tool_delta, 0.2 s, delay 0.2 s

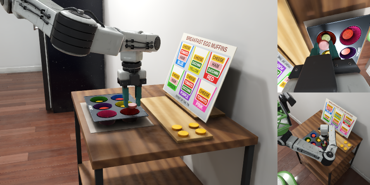R -23 376 1051, 0 100 0, -96 0 -29, 35. Base. Camera 442, 0 31 95, 100 0 0

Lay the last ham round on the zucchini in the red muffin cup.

R505510515500500500499 B500500500
